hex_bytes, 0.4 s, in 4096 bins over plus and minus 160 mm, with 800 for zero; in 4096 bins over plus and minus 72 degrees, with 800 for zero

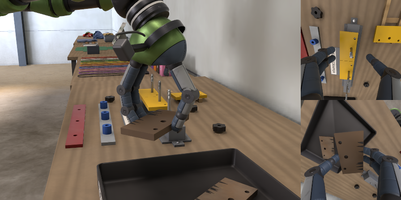R 9 154 478, 0 100 1, -84 0 54, 52, tips 0 -34 145, 12 35 147, -12 35 146. L 2 164 983, -2 100 -1, 98 2 18, 76, tips 0 47 146, 12 -46 147, -12 -46 147. Base. Camera 280, 0 25 97, 100 1 0

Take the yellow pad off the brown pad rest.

9B36E2A598008008B2B4B800800800800800800800800800991C2E77F7EB8077B935E80087E7FC800786802800786802800800800
